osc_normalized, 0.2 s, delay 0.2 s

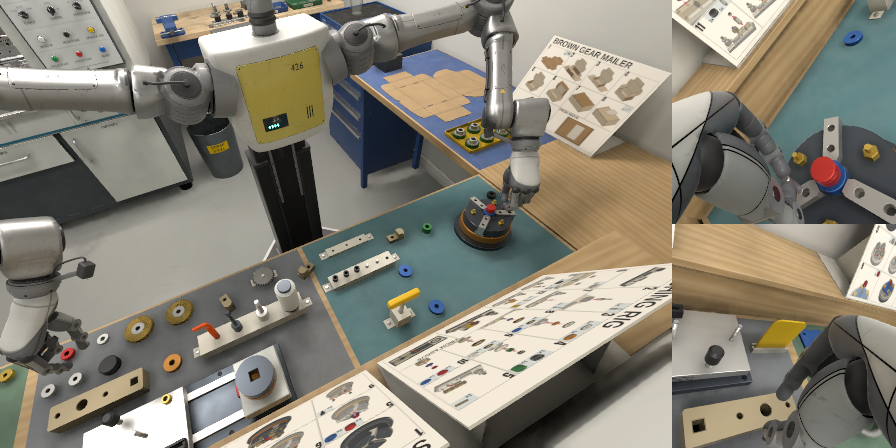R 474 -614 170, 0 1 -100, 71 -70 0, 10, tips 16 33 135, 17 71 136, 7 47 81, -11 43 71. L 580 420 110, 0 1 -100, -84 54 1, 0, tips 18 -42 123, 20 -62 124, 7 -48 70, -11 -45 63. Camera 897 -240 732, -60 27 -75, 47 88 -6

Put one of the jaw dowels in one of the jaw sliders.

[0.000, 0.000, 0.000, 0.000, 0.000, 0.000, 0.80, 0.000, 0.000, 0.000, 0.000, 0.000, 0.000, 0.000, 0.000, 0.000, 0.000, 0.000, 0.000, -0.002, -0.001, -0.004, -0.021, -0.017, 0.000, 1.00, 0.000, 0.000, 0.000, 0.000, 0.000, 0.000, 0.000, -0.001, 0.006, 0.000, 0.000, 0.000]
